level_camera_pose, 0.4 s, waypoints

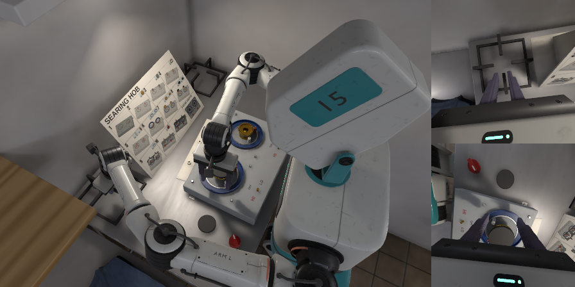R -6 911 496, 0 100 0, -93 0 36, 77. L -363 937 490, -30 94 16, 47 0 88, 24. Base. Camera 1032, -1 81 58, 100 1 0
R499728374500600500407500536077 L409734372470594516547500588024 B500500500

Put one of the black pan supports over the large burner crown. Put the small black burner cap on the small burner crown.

R490747348500600500407500538077
